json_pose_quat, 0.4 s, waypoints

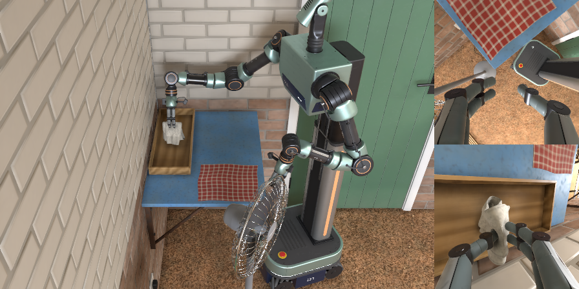R 613 -331 943, 14 42 -90, 28 85 44, 8, tips 0 -19 145, 12 5 147, -12 6 147. L 276 226 942, 8 -15 -98, -87 -49 1, 36, tips 0 27 146, 12 -26 147, -12 -26 146. Base. Camera 970 1528 2322, -24 -74 -63, -95 31 -1
{"right": {"position": [0.613, -0.331, 0.943], "rotation": [0.036, 0.156, 0.961, 0.223], "gripper": 0.008, "thumb": [0.000, -0.019, 0.145], "index": [0.012, 0.005, 0.147], "middle": [-0.012, 0.006, 0.147]}, "left": {"position": [0.276, 0.226, 0.942], "rotation": [0.046, 0.861, -0.502, 0.074], "gripper": 0.036, "thumb": [0.000, 0.027, 0.146], "index": [0.012, -0.026, 0.147], "middle": [-0.012, -0.026, 0.146]}, "base": [0.000, 0.000, 0.000]}

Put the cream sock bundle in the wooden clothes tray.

{"right": {"position": [0.578, -0.436, 0.890], "rotation": [0.027, 0.157, 0.963, 0.216], "gripper": 0.000, "thumb": [0.000, -0.004, 0.139], "index": [0.012, -0.008, 0.141], "middle": [-0.012, -0.006, 0.141]}, "left": {"gripper": 0.037, "thumb": [0.000, 0.028, 0.146], "index": [0.012, -0.027, 0.147], "middle": [-0.012, -0.027, 0.147]}}
